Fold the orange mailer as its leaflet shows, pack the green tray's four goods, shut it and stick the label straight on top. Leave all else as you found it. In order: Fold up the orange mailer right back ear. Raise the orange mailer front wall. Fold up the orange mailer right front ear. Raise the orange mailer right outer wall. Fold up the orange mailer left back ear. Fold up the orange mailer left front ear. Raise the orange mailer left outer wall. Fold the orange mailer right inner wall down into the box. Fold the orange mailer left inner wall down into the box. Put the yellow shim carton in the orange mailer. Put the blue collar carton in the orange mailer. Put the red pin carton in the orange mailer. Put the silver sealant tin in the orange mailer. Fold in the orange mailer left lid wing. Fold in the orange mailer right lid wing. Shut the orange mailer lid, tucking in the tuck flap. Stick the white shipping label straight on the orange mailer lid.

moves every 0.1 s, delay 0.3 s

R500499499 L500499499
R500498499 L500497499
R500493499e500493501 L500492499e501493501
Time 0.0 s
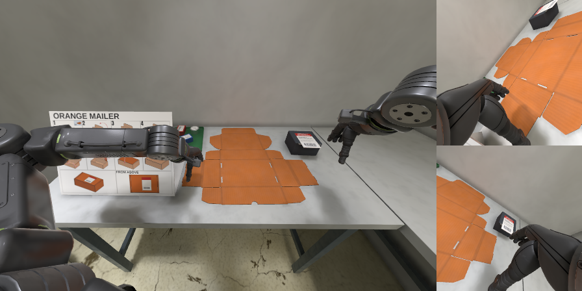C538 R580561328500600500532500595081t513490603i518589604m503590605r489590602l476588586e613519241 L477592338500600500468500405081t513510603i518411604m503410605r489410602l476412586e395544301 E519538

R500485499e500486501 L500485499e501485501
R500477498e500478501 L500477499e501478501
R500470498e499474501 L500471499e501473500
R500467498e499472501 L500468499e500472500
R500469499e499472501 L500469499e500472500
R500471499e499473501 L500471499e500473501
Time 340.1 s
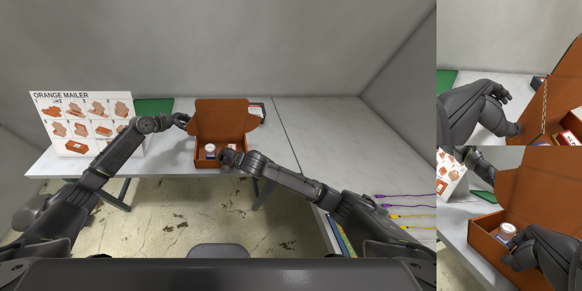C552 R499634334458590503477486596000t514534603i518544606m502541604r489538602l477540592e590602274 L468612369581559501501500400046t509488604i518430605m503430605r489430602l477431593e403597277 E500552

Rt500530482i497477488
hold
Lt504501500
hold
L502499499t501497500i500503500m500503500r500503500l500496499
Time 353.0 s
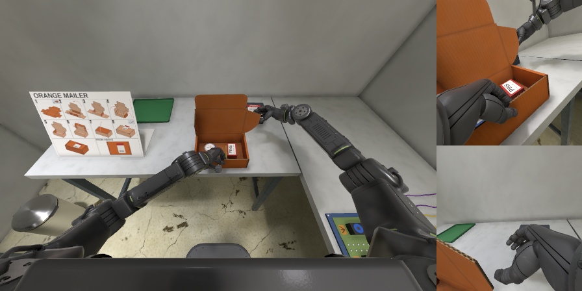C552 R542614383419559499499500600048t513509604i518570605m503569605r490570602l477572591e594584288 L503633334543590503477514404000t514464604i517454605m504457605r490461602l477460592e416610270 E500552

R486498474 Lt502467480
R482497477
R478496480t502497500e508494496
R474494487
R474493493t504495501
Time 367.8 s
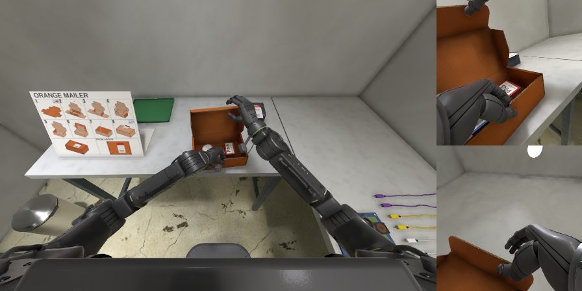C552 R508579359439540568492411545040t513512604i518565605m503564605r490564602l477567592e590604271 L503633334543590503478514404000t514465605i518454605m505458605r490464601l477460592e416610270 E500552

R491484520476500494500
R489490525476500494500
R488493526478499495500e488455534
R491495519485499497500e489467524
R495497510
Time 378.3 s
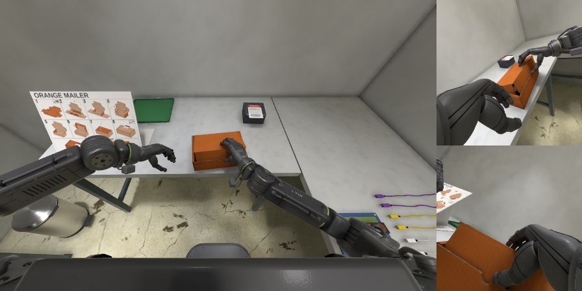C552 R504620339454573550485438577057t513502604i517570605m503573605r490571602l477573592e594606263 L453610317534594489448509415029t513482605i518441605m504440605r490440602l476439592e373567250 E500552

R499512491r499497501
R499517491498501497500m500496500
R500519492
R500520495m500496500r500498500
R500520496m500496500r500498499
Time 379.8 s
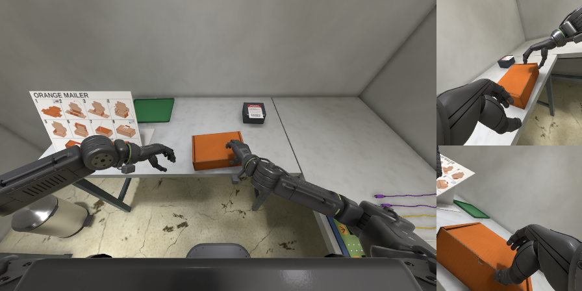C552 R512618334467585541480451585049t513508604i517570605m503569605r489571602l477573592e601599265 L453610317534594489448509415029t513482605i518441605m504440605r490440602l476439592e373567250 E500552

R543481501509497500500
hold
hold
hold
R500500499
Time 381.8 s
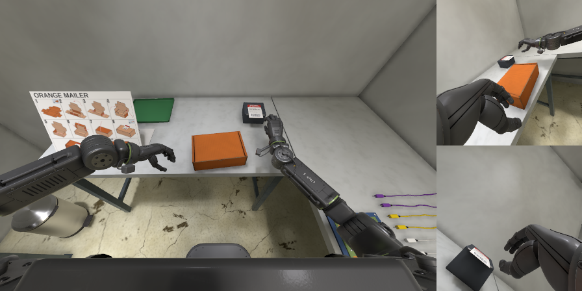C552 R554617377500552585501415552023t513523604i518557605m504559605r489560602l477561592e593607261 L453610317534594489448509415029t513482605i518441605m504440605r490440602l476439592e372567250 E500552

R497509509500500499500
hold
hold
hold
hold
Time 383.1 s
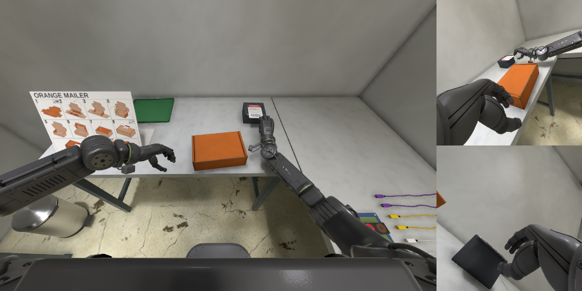C552 R553628390504550586502413550026t513520604i518559605m504559605r489560602l477561592e579610273 L453610317534594489448509415029t513482605i518441605m504440605r490440602l476439592e372567250 E500552

R498500507
R496501516
R494501523
R494501526500501500500
R493501526
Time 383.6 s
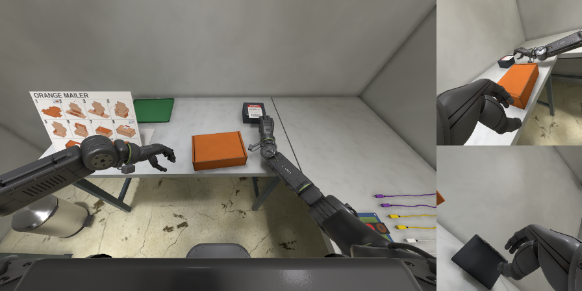C552 R552628391503550586502413550026t513520604i518559605m504559605r489560602l477561592e579609273 L453610317534594489448509415029t513482605i518441605m504440605r490440602l476439592e372567250 E500552

R494501524
R496500516
R498499508
R500499502
hold
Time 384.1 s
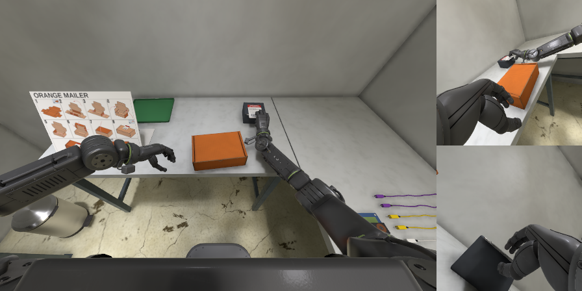C552 R550629403504550587502413550026t513520604i518559605m504559605r489560602l477561592e570604285 L453610316534594489448509415029t513482605i518441605m504440605r490440602l476439592e373567249 E500552

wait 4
R500499498
hold
hold
R501499498
hold
hold
hold
Rt500504500i500496500m500495500r500495500l500495500
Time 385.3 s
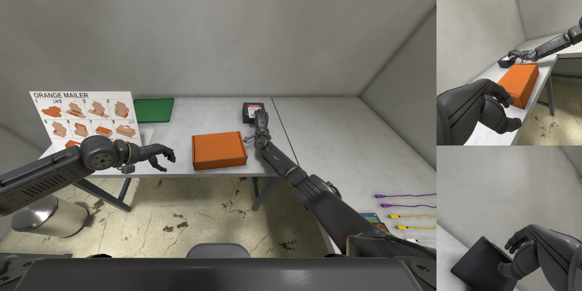C552 R549629403504550586502413550026t513520604i518559605m504559605r489560602l477561592e569603286 L453610316534594489448509415029t513482605i518441605m504440605r490440602l476439592e372567249 E500552

hold
Ri500496500m500495500r500495500l500495500
Rt500503500i500496500m500495500r500495500l500495500
Ri500496500m500495500r500495500l500495500
Rt500503500i500496500m500495500r500495500l500495500
Rt500503500i500496500m500495500r500495500l500495500
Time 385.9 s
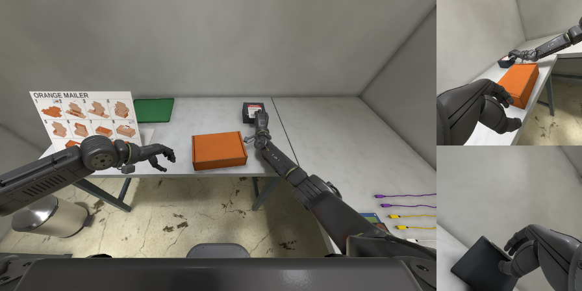C552 R549629403504550586502413550017t513524604i518554605m504553605r489554602l477555592e569603286 L453610316534594489448509415029t513482605i518441605m504440605r490440602l476439592e372567249 E500552

Rt499503500i500496500m500500499r500495500l500495500
Rt499503500i500495500m500500499r500495500l500495500
Rt500503500i500498500l500495500
Rt500504500i500500499r501500500
R501500499t500504500i500501499
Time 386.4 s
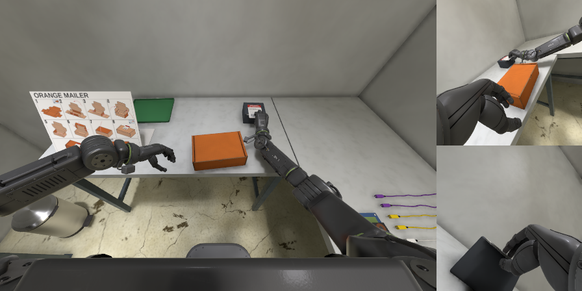C552 R549629403504550586502413550009t513528604i518549606m503550605r489547603l477547592e569603286 L453610317534594489448509415029t513482605i518441605m504440605r490440602l476439592e373567250 E500552

Rt500504500
Rt500504500
Rt500504500i500501500
Rt500504499i500498500m500499500r500498499l500503500
Rt502517492i499491497m500495498r500496498
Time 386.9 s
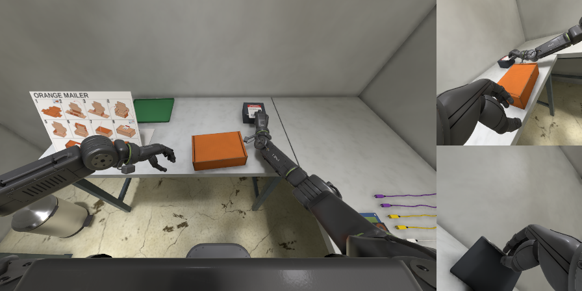C552 R549629403504550586502413550004t513534604i518550605m503550605r490547603l477544592e569603286 L453610317534594489448509415029t513482605i518441605m504440605r490440602l476439592e372567250 E500552

Rt504528484i499484493m500492496r500495498
Rt505529482i499483492m500490496r501494497
Rt504526483i499483492m501489495r501493497
hold
Rt504526484r501494498
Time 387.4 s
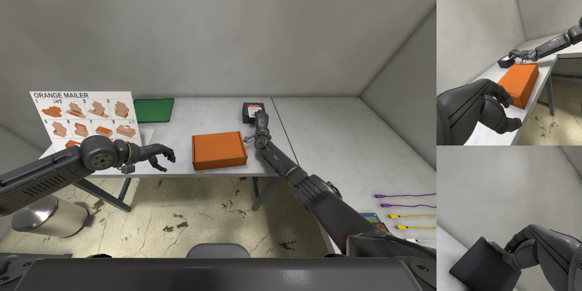C552 R549629404504550587502413550000t513539603i517548604m503549605r489547602l477547592e569603286 L453610317534594489448509415029t513482605i518441605m504440605r490440602l476439592e373567250 E500552

hold
hold
R499499498
R499493497
R499486496
R499479495t503527483i492484492m500492496
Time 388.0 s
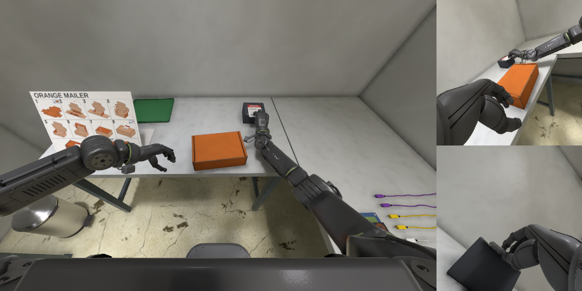C552 R550628404504549587503413549000t514538603i524547604m504548604r490546602l477547592e569603287 L453610317534594489448509415029t513482605i518441605m504440605r490440602l476439592e372567250 E500552

R500475493
R500473494
R501471495t505524485m500489494
R500468495t506523486m499487493
R500463492
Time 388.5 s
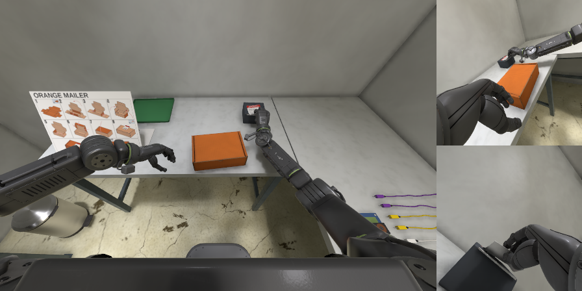C552 R549623402504550586502414550000t512541602i522545604m505549605r490543601l477547592e571605284 L453610316534594489448509415029t513482605i518441605m504440605r490440602l476439592e372567249 E500552

R498459488501499500500
R492463478502498499500
R483472464503496499500t508523486i496483491m503486493
R475483452504494498500e520510473
R470491445505493498500e518512469
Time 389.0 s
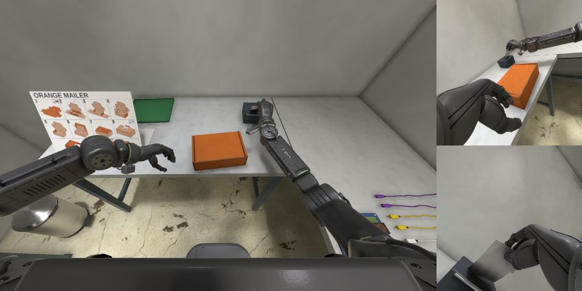C552 R549607399504550586502413550000t511541601i521546604m502550605r491541600l477547592e577606279 L453610316534594489448509415029t513482605i518441605m504440605r490440602l476439592e372567249 E500552

R469495442505493498500i500485492m498488493
R469496441505493498500
R469496441505492498500
R468496441505492498500t511522486i502485493m499487493e507510468
R468496441505492498500e506509469
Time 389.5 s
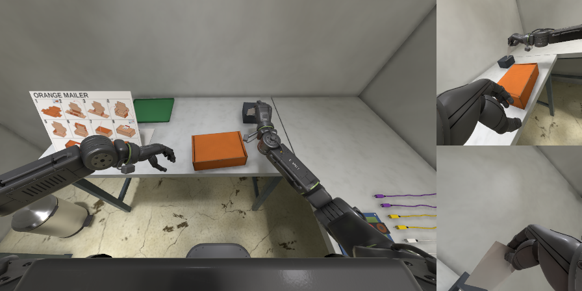C552 R538601379498545589496411545000t510541601i515547604m506549605r491541600l477547592e584611267 L453610317534594489448509415029t513482605i518441605m504440605r490440602l476439592e372567250 E500552

R468496441505493498500e504508470
R474497451505494498500
R484498470
hold
hold
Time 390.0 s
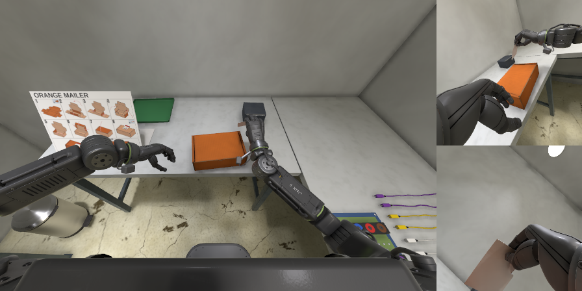C552 R524599355490539591488408538000t510541601i514547604m502548604r491541600l477547592e586614254 L453610317534594489448509415029t513482605i518441605m504440605r490440602l476439592e372567250 E500552

R500500498t511522487
hold
R497500498500499501500 L503499501
R481503499499498506500 L513500515501502504500
R462508499499496511500 L525501532503505507500
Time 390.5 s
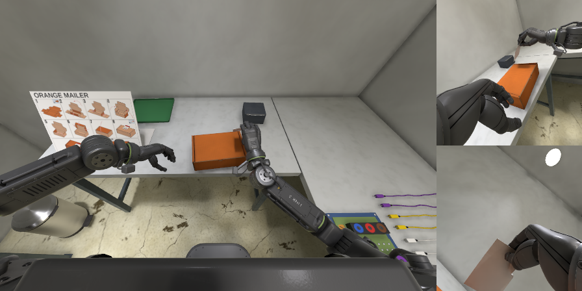C552 R521599350488538592487408536000t510541601i514547604m502548604r491541600l477547592e586615252 L453610317534594489448509415029t513482605i518441605m504440605r490440602l476439592e373567250 E500552

R452514500498496514500e457517505 L533502545505506510500
R453520500498496514500e459514504 L537502551505507511500
R467525498499497510500t510521488i502483492 L539502551506507512500
R483528496 L540501550506507512500
R496528494t508521488i500482491 L540501549506507512500
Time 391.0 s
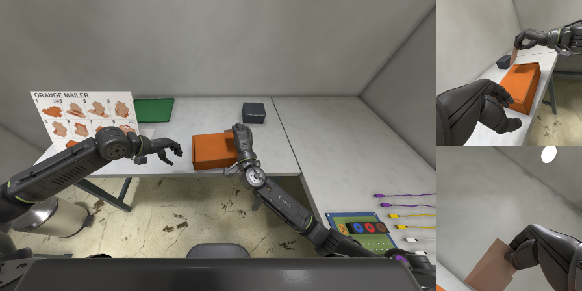C552 R509602350480537591496407537000t511541601i514548604m503547604r491541600l477547592e574620253 L461611328526596490443507418029t513482605i518441605m504440605r490440602l476439592e383581265 E500552

R501526492t504521488i495481490 L540501550506506511500
R502523489 L539502551506506511500
R502522488 L537502548506506511500
R502521487 L526501534505505508500
R502519488
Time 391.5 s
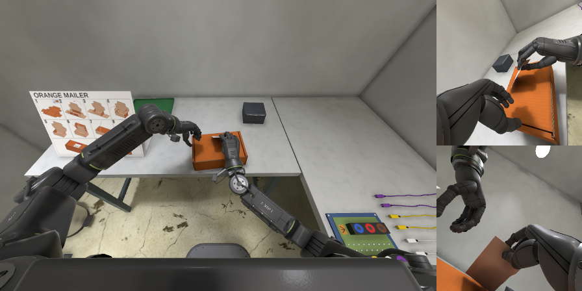C552 R502614348476536590502407538000t515540602i520548605m503546604r491541600l477547592e571621251 L476612349509599495434502425029t513482605i518441605m504440605r490440602l476439592e404585288 E500552

R501513491
L500499500
hold
R500501499
Rt503521488i497480489
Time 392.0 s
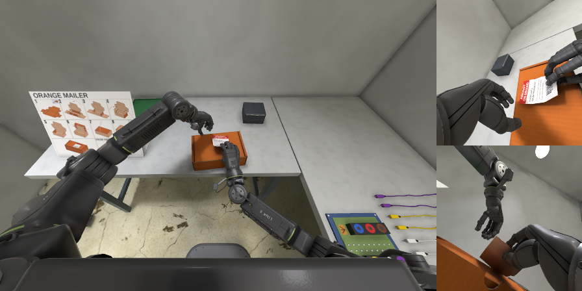C552 R503621344476536590502407538000t515540602i520548605m503546604r491541600l477547592e572621248 L484612360500600499430500429029t513482605i518441605m504440605r490440602l476439592e413584295 E500552

hold
hold
R500499499
L499499499
hold
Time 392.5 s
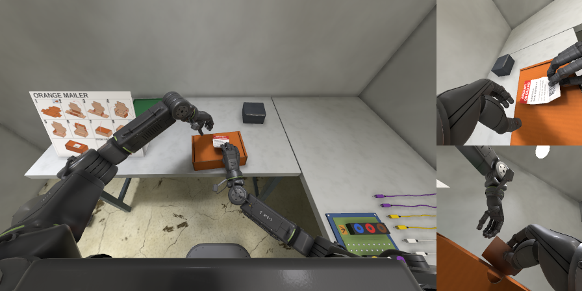C552 R503622344476536590502407538000t514541602i518548605m502546604r491541600l477547592e572622248 L484612360500600500430500429029t513482605i518441605m504440605r490440602l476439592e413584295 E500552

Rt503520489i499480490
hold
hold
R501499500500497499500
R503499501500495497500
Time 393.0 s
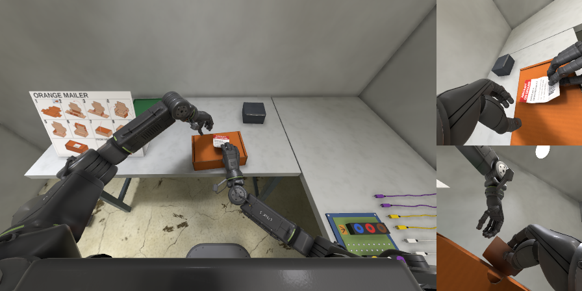C552 R503622344476536590502407538000t514540602i518548605m502546603r491541600l477547592e572621248 L483612361500600500430500429029t513482605i518441605m504440605r490440602l476439592e413584295 E500552

R504499502500493496500
R504499502500493495500
R504499502501493495500
R503499502501493496500
Rt502520489i499480489
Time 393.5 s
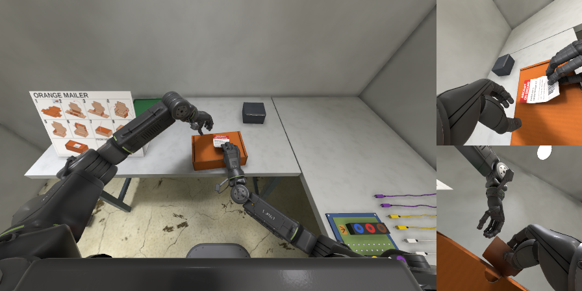C552 R504622344473537589498407538000t514540602i518548605m502546603r491541600l477547592e575620249 L483612361501600500430500429029t513482605i518441605m504440605r490440602l476439592e413584295 E500552

hold
R501499499500499499500
hold
hold
hold
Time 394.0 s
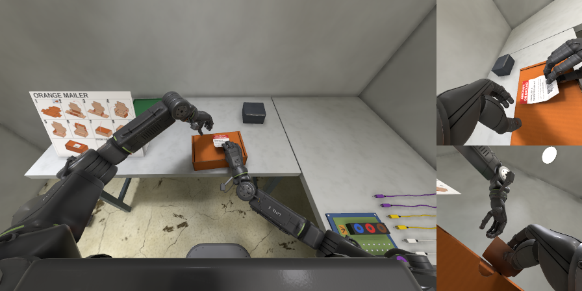C552 R504622345468538587490408537000t514540602i517548605m502546603r491541600l477547592e579618252 L483612360500600500430500429029t513482605i518441605m504440605r490440602l476439592e413584295 E500552

L516506501
L532513503
Rt501519489 L544518504
L544521504
L535522503
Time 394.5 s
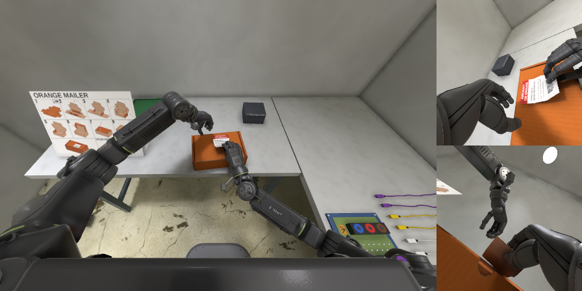C552 R505622345468538587489408537000t514540602i517548605m502546603r491541600l477547592e580618252 L486613361501600500430500429029t513482605i518441605m504440605r490440602l476439592e417585296 E500552

L523522502e520505503
L512519500
L505514499
L501510499
L500508499
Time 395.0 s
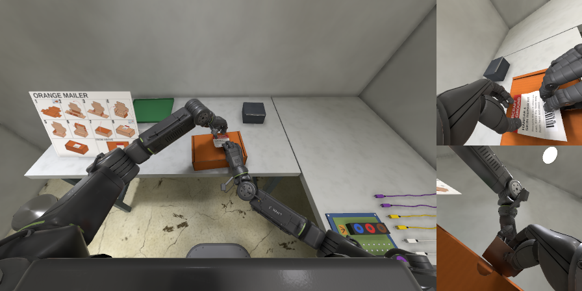C552 R504622345468538587489408537000t513540602i517547604m502546603r491541600l477547592e579618251 L500622363500600499430500429029t513482605i518441605m504440605r490440602l476439592e427587298 E500552

hold
R500500500
R500500500 Lt499499499
hold
hold
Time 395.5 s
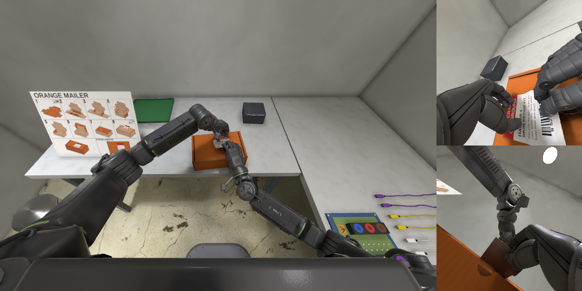C552 R505622345468538587489408537000t513540602i517547604m502546604r491541600l477547592e579618252 L502626363501600500430500429028t513482605i518441605m504441605r490440602l476439592e428588299 E500552

hold
Rt501510496i500490496m501494497 Lt500495499i500501500
Rt501500500i500499500m500499500 Lt501488498i499505499m500502500
Rt500499500i500501500m500501500r500501500l500501500 Lt502481495i499509498m500504499
Rt500498500i500501500m500502500r500502500l500502500 Lt500504501i500499501m500499501
